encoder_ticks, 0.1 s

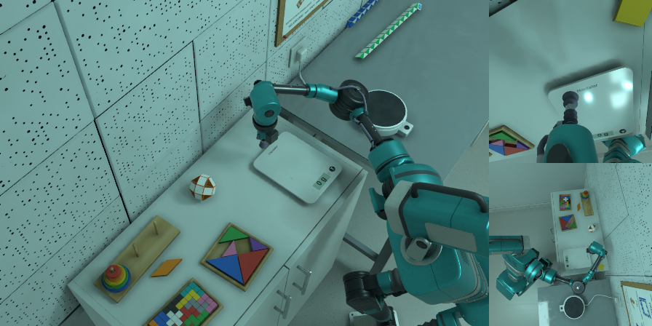R joints 148 76 -91 83 -87 109 -119, 446 -407 55, 0 1 -100, -79 -61 0, 40. Torso joints 208. Camera 617 500 1326, -7 -55 -83, -99 11 1
3736,2908,1010,2998,1063,3286,692,40,208

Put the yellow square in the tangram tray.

3735,2955,1024,2939,1019,3297,616,40,208
